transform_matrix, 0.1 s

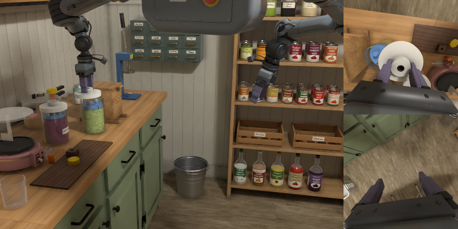R 466 -30 242, -2 29 -96, 100 0 -2, 94. L 258 704 233, 0 0 -100, -97 -22 0, 46. Base. Camera -988 -455 657, 82 47 -31, 50 -87 -1
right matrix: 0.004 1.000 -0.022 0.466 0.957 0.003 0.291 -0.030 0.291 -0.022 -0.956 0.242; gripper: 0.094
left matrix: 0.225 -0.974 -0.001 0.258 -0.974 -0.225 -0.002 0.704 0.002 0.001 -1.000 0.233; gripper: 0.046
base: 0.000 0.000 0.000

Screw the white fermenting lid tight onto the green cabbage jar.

left matrix: 0.287 -0.958 0.001 0.284 -0.958 -0.287 0.001 0.719 -0.001 -0.001 -1.000 0.235; gripper: 0.036
